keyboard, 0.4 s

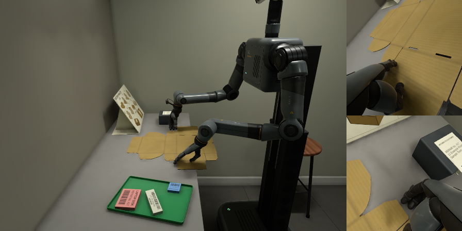R -10 606 1394, 4 84 -55, -32 53 79, 62, tips 17 8 124, 27 86 125, 6 86 125, -16 86 121. L 101 631 971, 18 98 -10, 88 -20 -44, 60, tips 25 -72 103, 33 -143 97, 6 -154 100, -22 -144 97. Base. Camera 1462, -1 35 94, 100 2 0

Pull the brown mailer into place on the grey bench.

R> a12 r11 w5 e4 l6 ring -1 1 0 L> d3 r21 w3 x2 middle 0 -2 -2
